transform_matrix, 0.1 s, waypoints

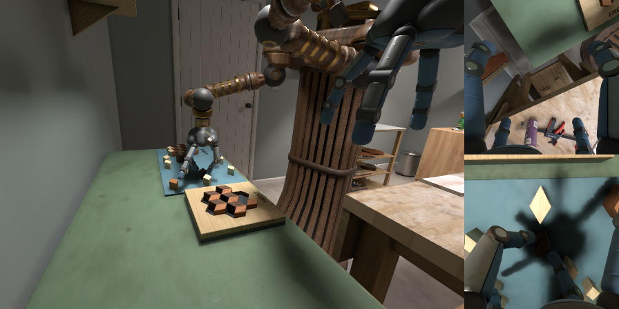R 613 -101 49, 0 0 -100, 49 -87 0, 39, tips 0 -29 178, 146 0 157, 0 29 179, -145 0 158. L 633 528 334, 0 0 -100, 0 -100 0, 195, tips 0 110 179, 110 0 179, 0 -110 179, -110 0 179. Base. Camera 1018 635 377, -58 -76 -30, -80 59 4
right matrix: 0.873 0.487 -0.002 0.613 0.487 -0.873 0.000 -0.101 -0.002 -0.001 -1.000 0.049; gripper: 0.039; thumb: 0.000 -0.029 0.178; index: 0.146 0.000 0.157; middle: 0.000 0.029 0.179; ring: -0.145 0.000 0.158
left matrix: 1.000 0.000 -0.002 0.633 0.000 -1.000 0.001 0.528 -0.002 -0.001 -1.000 0.334; gripper: 0.195; thumb: 0.000 0.110 0.179; index: 0.110 0.000 0.179; middle: 0.000 -0.110 0.179; ring: -0.110 0.000 0.179
base: 0.000 0.000 0.000

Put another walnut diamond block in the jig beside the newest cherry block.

right matrix: 0.873 0.487 0.000 0.613 0.487 -0.873 0.001 -0.102 0.000 -0.001 -1.000 0.048; middle: 0.000 0.030 0.179; ring: -0.147 0.000 0.158
left matrix: 1.000 0.000 -0.001 0.633 0.000 -1.000 0.001 0.529 -0.001 -0.001 -1.000 0.334
